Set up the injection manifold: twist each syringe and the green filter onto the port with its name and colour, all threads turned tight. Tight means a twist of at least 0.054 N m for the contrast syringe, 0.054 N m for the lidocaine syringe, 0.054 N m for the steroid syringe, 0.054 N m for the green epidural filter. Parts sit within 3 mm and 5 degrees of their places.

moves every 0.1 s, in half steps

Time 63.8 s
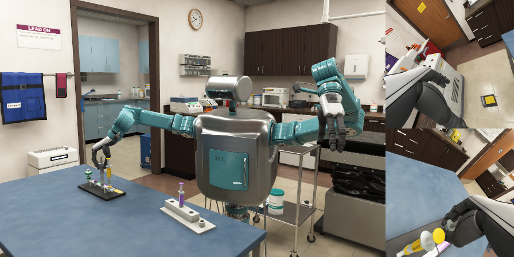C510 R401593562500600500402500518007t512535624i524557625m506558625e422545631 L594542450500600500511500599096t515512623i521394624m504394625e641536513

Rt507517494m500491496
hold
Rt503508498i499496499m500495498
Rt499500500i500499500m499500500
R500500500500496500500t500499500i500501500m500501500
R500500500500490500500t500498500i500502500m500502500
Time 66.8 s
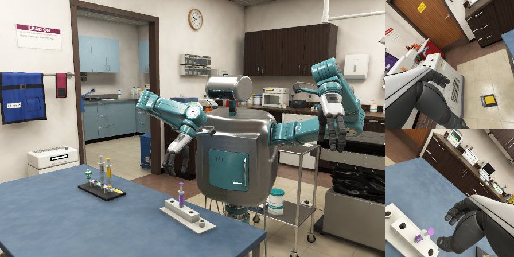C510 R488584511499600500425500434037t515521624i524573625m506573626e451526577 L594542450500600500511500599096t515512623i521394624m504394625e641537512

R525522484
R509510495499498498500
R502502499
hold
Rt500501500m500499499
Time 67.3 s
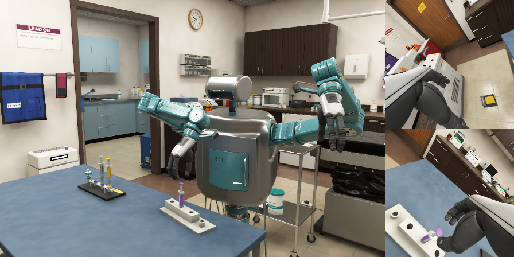C510 R490586510500600500426500433037t515521624i524573625m506573626e453528575 L594542451500600500511500599096t515512623i521394624m504394625e641537513

R498510501t501502500
R500528500t501507499i500498500m500496499
R500546500t500501500m500499500
R500560500t500504500m500499500
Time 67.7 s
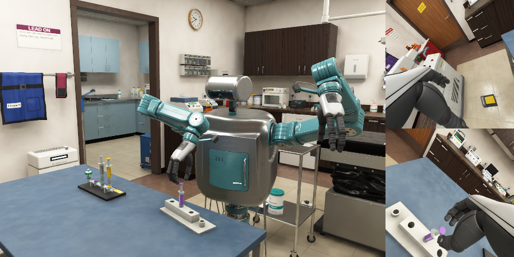C510 R490591510500600500426500433031t515525624i524572625m506570625e453530573 L594542451500600500511500599096t515512623i521394624m504394625e641537513

R501562502t501509498i500495499m500496499
R500554500t500498500i500499500m500500501e503518489
R500542500e502514491
R500532500i500502501
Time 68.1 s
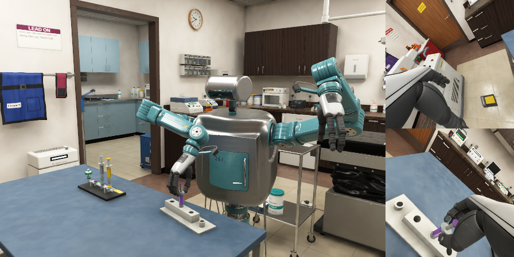C510 R490602510500600500426500433029t515526624i524569625m506570625e453535571 L594542450500600500511500599096t515512623i521394624m504394625e641536513

R500522500
hold
hold
hold
hold
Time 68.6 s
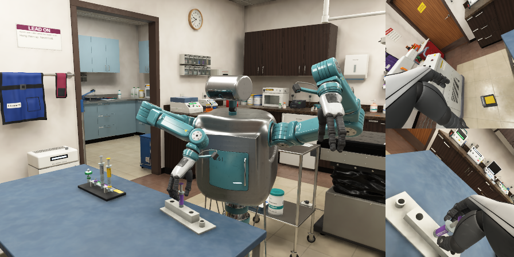C510 R490605510500600500426500433033t515523624i524571626m506570626e453537570 L594542450500600500511500599096t515512623i521394624m504394625e642536513

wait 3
Rt500503501i500496500m500496500
Rt500504501i500494500m500494500
Rt500505501i500494500
Rt500506500i500494500m500494500
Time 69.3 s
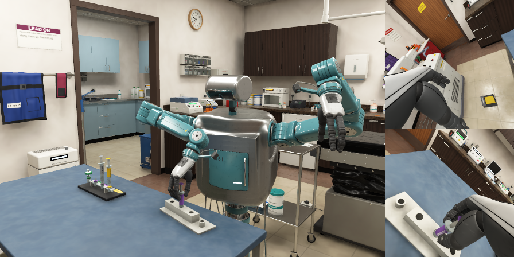C510 R490605510500600500426500433023t515527625i524565626m506565626e453537570 L594542450500600500511500599096t515512623i521394624m504394625e642536513

Rt500506500i500494500m500494500
Rt500506500i500494500m500494500
Rt500506500i500494500m500494500
Rt500506500i500494500m500494500
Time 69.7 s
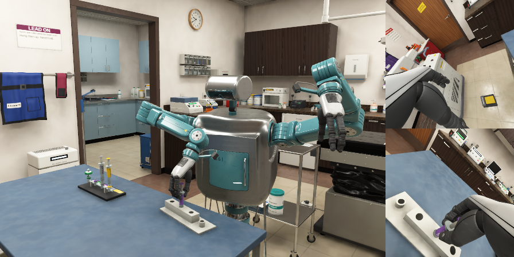C510 R490605510500600500426500433011t515532625i524559626m506558626e453537570 L594542450500600500511500599096t515512623i521394624m504394625e642536513

Rt500501499m500499499
Rt500507498i499497499m500498498
R500500500t501512496i499496498m500496497
Rt501515495i499495497m500494497
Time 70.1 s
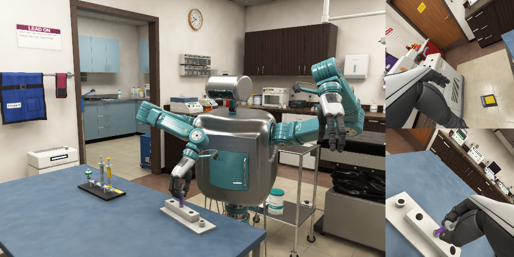C510 R490605510500600500426500433009t515534625i524558626m506558625e453537570 L594542450500600500511500599096t515512623i521394624m504394625e642536513

R500494500
R500478500t501513496i498493497
R500456500m499493498
R500430500i498493498
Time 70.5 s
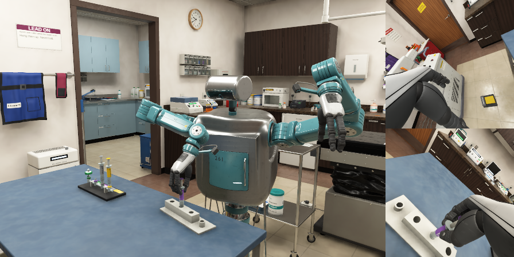C510 R490599510500600500426500433008t515534624i524558625m506557625e453535571 L594542450500600500511500599096t515512623i521394624m504394625e642536513

R498410501e502454522
R497404503500498500500e504450526
R488406510500494500500
R464424532500486500500
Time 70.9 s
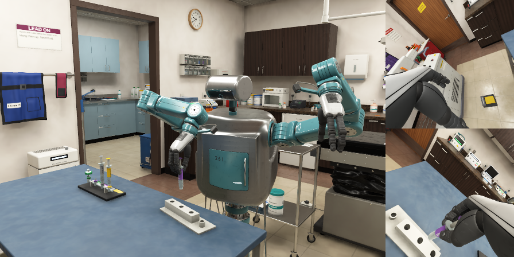C510 R488579511500600500428500430008t515534624i524558626m506557626e452525577 L594542450500600500511500599096t515512623i521394624m504394625e642536513

R437448554500476500500
R417476573500466500500
R407496580500462500500e407530624
R404506583502462501500e417540635
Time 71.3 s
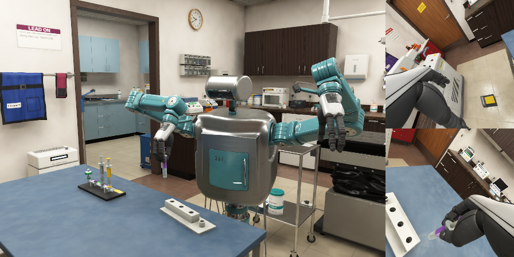C510 R470575526500600499447500415008t515534624i524558626m506557626e435527598 L594542450500600500511500599096t515512623i521394624m504394625e642536513

R404506583502462501500
R404506585500462500500
R402506585500462500500
R402506584502462499500
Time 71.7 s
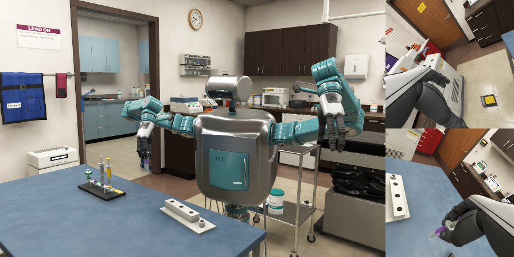C510 R450576544500600499473499404008t515534624i524558626m506557626e423541628 L594542451500600500511500599096t515512623i521394624m504394625e641536513

R404504583502460501500
R404506583502460501500
R402504584501462502500
R402504585500462500500
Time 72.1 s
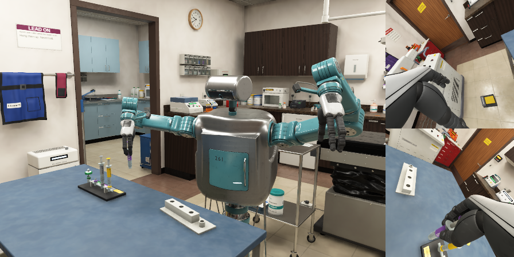C510 R429577562500600499501499400008t515534624i524558626m506557626e424555651 L594542451500600500511500599096t515512623i521394624m504394625e642536513

R404506583501460502500
R403506581502458501500
R398506572502458501500
R392506545501454502500
